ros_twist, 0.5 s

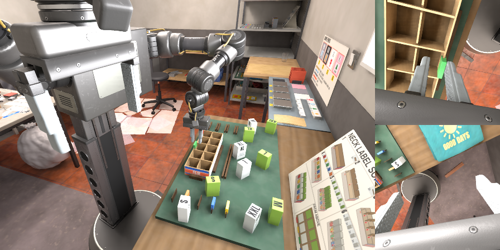R 519 -361 514, 0 0 -100, 0 -100 0, 110. L 377 161 116, 0 1 -100, -98 -22 0, 24. Base. Camera 746 -505 648, -46 73 -51, 85 52 -1

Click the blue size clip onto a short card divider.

right_twist: {linear: {x: 0.000, y: 0.000, z: 0.000}, angular: {x: 0.00, y: 0.00, z: 0.00}}
right_gripper: {position: 0.110}
left_twist: {linear: {x: 0.181, y: -0.205, z: -0.001}, angular: {x: 0.00, y: 0.00, z: 0.00}}
left_gripper: {position: 0.024}
cmd_vel: {linear: {x: 0.000, y: 0.000}, angular: {z: 0.000}}
